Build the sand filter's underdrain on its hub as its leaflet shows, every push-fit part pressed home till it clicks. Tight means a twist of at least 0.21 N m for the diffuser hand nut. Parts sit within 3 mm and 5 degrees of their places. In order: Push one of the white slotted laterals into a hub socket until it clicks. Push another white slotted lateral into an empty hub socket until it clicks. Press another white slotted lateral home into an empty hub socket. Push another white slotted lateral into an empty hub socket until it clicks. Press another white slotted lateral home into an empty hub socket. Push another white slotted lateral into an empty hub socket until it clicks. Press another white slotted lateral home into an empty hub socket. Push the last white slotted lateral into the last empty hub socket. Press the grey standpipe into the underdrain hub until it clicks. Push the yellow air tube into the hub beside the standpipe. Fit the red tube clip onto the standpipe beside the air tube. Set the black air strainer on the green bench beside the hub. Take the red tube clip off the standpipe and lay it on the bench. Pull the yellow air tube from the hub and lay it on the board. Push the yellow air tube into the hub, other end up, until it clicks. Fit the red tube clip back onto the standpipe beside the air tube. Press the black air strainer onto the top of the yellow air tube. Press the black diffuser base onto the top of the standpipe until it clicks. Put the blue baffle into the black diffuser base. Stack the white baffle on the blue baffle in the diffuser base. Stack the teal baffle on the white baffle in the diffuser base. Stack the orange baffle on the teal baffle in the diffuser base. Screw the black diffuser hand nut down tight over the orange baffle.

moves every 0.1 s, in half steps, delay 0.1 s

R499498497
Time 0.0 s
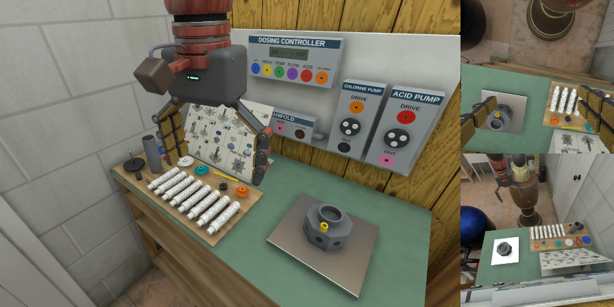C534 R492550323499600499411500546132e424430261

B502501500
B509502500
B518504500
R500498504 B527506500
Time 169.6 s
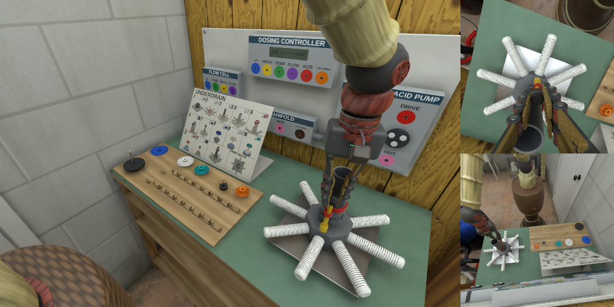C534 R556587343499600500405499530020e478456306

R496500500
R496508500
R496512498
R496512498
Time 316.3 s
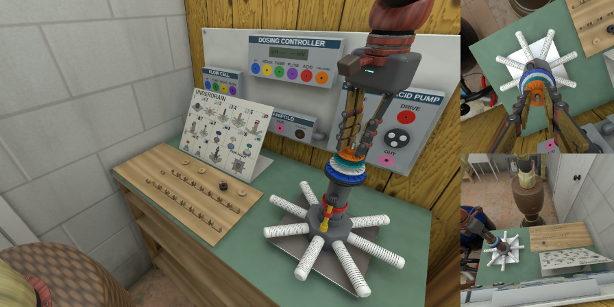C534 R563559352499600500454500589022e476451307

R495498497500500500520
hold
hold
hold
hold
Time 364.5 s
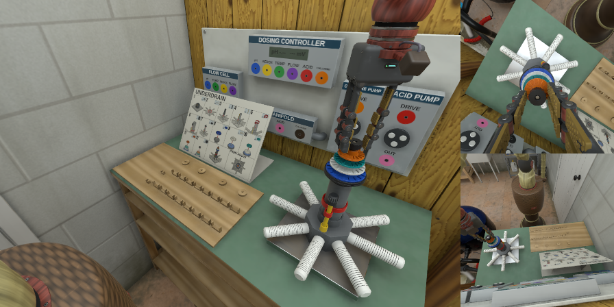C534 R563556352498600500400498506038e475450307

hold
R496496498
hold
hold
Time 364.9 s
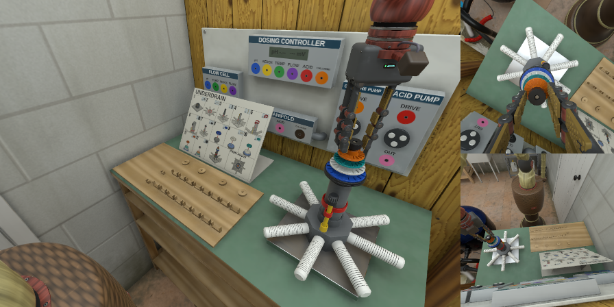C534 R563556352499600500400499506037e475450307

hold
hold
hold
R496496498500500500492
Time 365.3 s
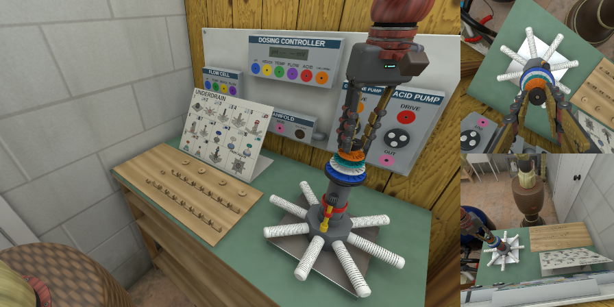C534 R563556352499600500400499506028e475450307

hold
hold
R495504497
R495520497
R493528496500520500500
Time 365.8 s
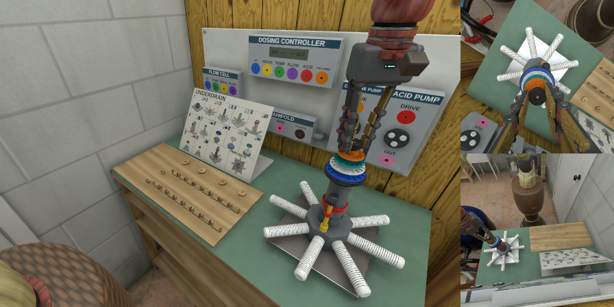C534 R563556352499600500400499506028e475450307

R493530496499552502500
R493530496499576502500
R493530496498586504500
R493528496498590504500
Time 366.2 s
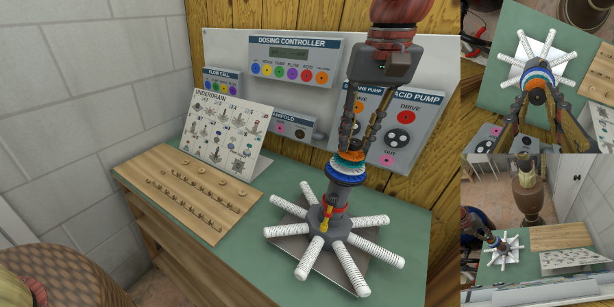C534 R563556352500600500409500541028e476451307

R493528496498590504500
R493528496499590502500
R493528496499588502500
R493528496499588502500
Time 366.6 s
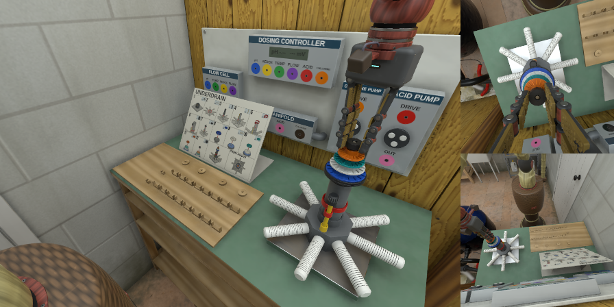C534 R563556352500600500450500587027e476451307

R493528496499590502500
R492528498499590502500
R492528498499590502500
R492528498499588502500
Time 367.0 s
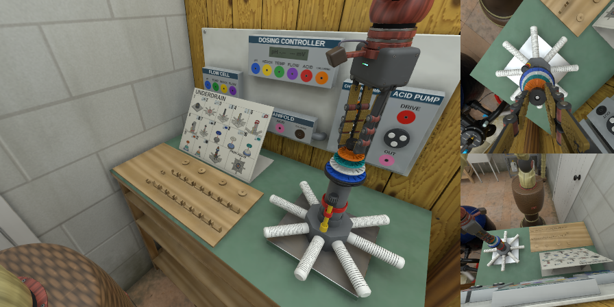C534 R563556352500600500509500600027e476451307

R492528498499588502500
R492528498501590503500
R492528498501592503500
R495526497499592502500
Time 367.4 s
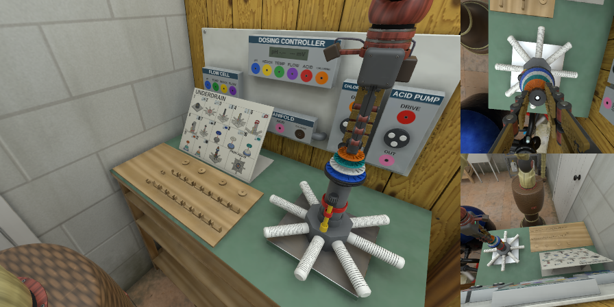C534 R563557352500600500564500577028e476451307

R493520496499590502500
R493518496499590502500
R493518496501592503500
R493518496501576503500
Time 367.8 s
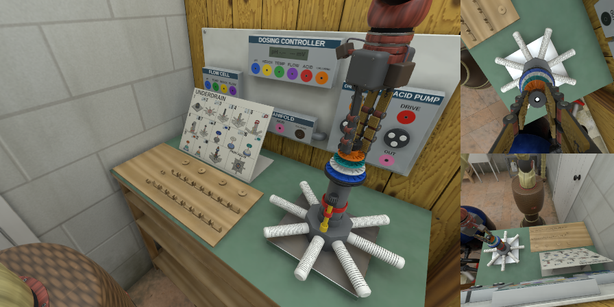C534 R563558352500600500596500527028e476451307

R493516496499542502500
hold
R495512497499504502500
hold
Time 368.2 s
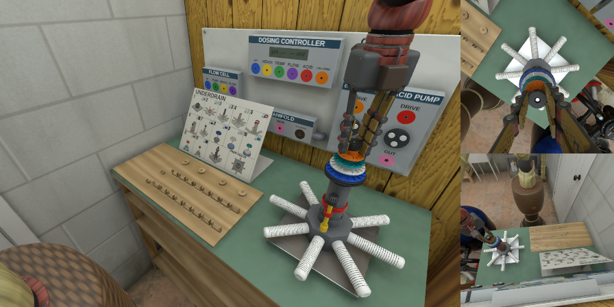C534 R563558352499600500600501502027e476451307

hold
R493514496499526502504
R493516496499552502500
R493516496499564502500
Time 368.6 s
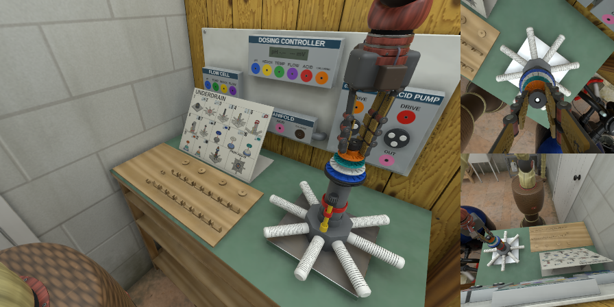C534 R563558352500600500599500486028e476451307

R493514496499562502500
R493512496499540502500
R493512496499520502500
hold
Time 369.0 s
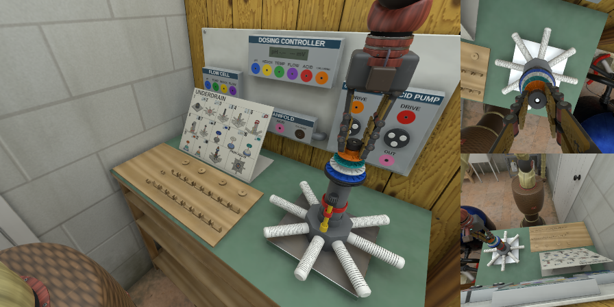C534 R563559352499600500591501459027e476451307

hold
hold
hold
R492512498499526502500
R492512498499550502500
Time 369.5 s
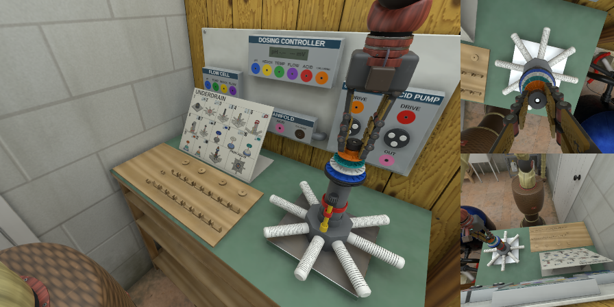C534 R563559352499600500591501458027e476451307

R493512496499564502500
R493512496499560502500
R493510496499540502500
hold
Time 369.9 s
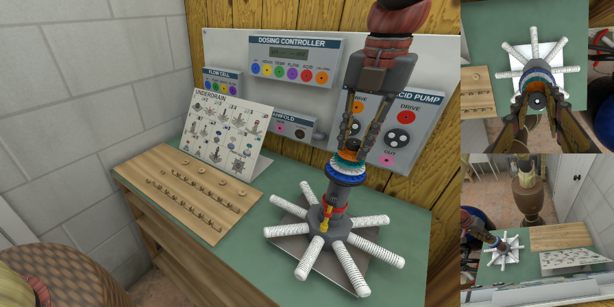C534 R563559352499600500568500427028e476451308

R492510498500508500500
hold
hold
hold
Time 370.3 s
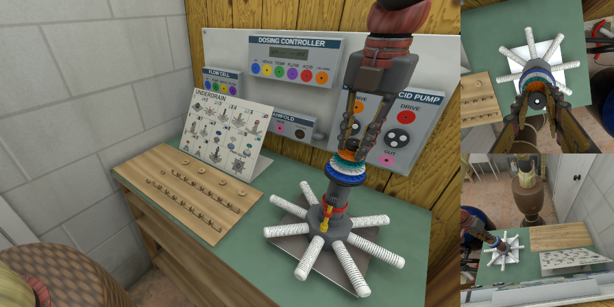C534 R563559352499600500565500424027e476451308

R493506496
hold
R493504496
R493502496
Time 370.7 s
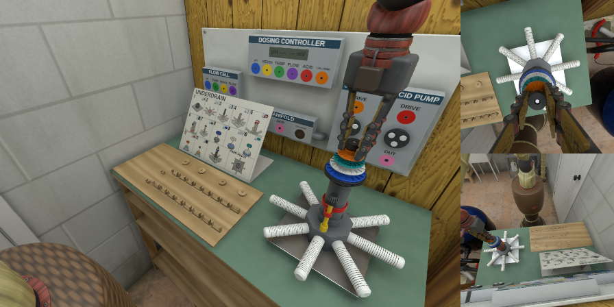C534 R563559352499600500565500424027e476451307

hold
hold
R492502498499500502511
hold
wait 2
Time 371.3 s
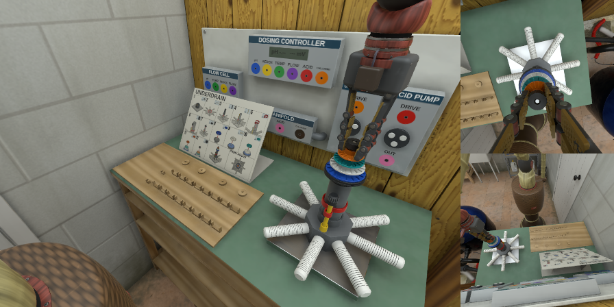C534 R563559352499600500565500424028e476451307

hold
hold
R499498497500492500500
R499490497500478500500
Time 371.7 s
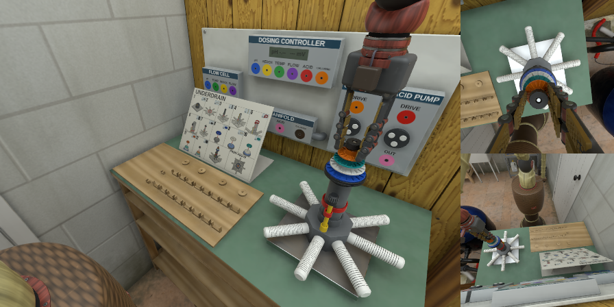C534 R562559352499600499565500424038e476451308

R499480497500460500500
R498468499500448500500
R496462500500442500500
R496462500500440500500
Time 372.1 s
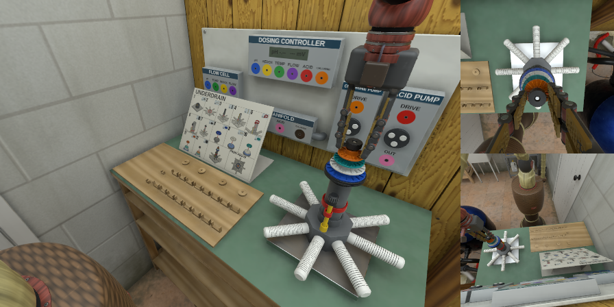C534 R563556352499600499584500446038e475450307

R496466498500444500500
R498472499500452500500
R498480499500468500500
hold
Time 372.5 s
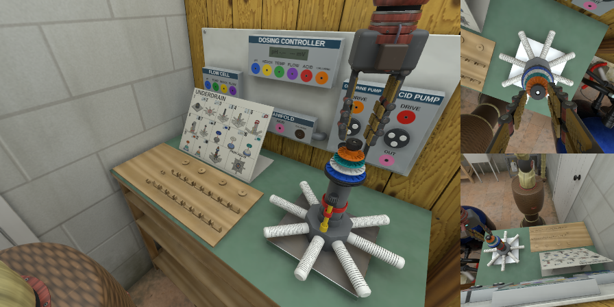C534 R563550352499600499598501480038e474448306

R498494499500496500500
R496496498
hold
R496496498500500500480
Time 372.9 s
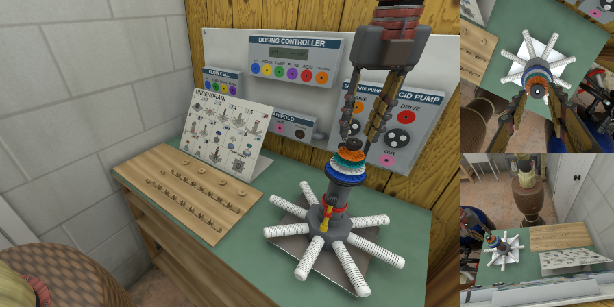C534 R563549352499600499599501484038e474448306

hold
hold
hold
hold
hold
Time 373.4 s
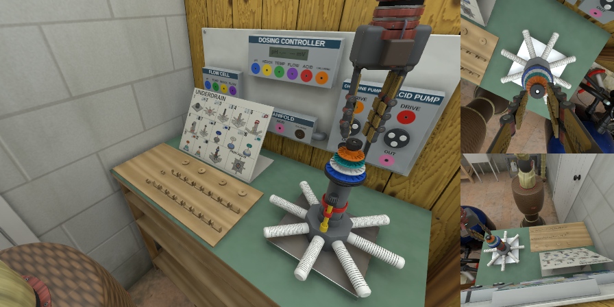C534 R563549352499600499599501484027e474449306

hold
hold
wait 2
R496504498
R496512498
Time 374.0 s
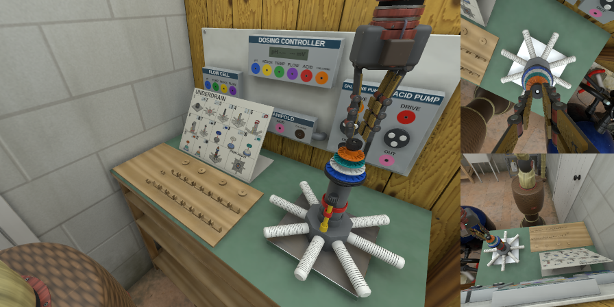C534 R563549352499600499599501484018e474449306

R496518498
R496516498
R494518499
R494524499
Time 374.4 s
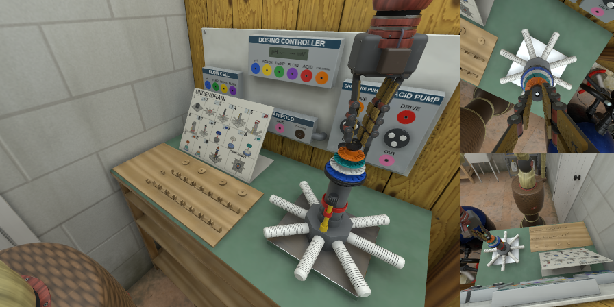C534 R563552352499600499599501484018e474449307

R492530498
R493536496499504502500
R495538497499514502500
R495538497498526504500
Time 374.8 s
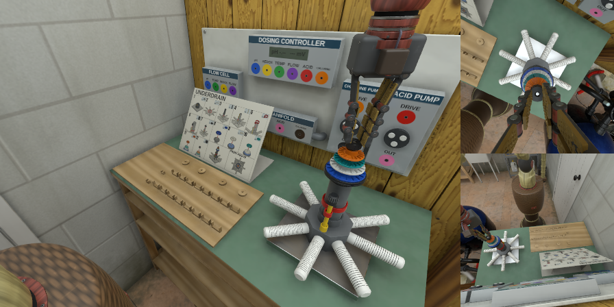C534 R563552352501600500598499482019e475450307

R495538497498534504500
R495538497498538504500
R495538497499538502500
R493538496499538502500
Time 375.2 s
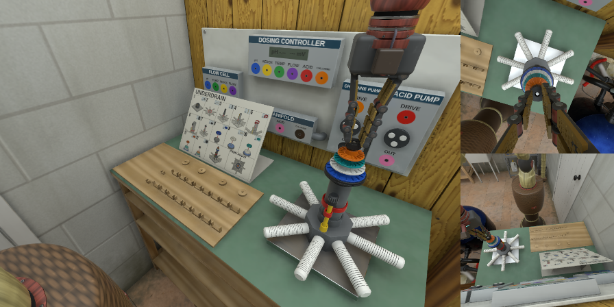C534 R563552352500600499592500461018e475450307

R493538496499538502500
R493538496499538502500
R493538496501536503500
R495538497501534503500
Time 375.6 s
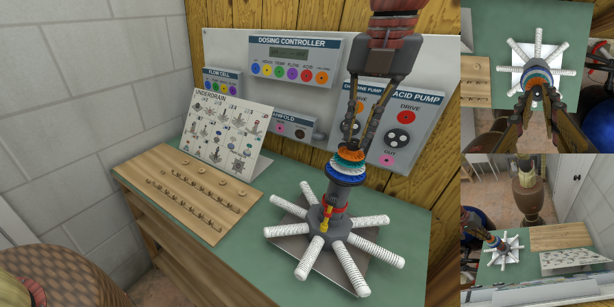C534 R563552352500600499580499440018e475450307

R495538497499524502500
R493538496499512502500
hold
hold
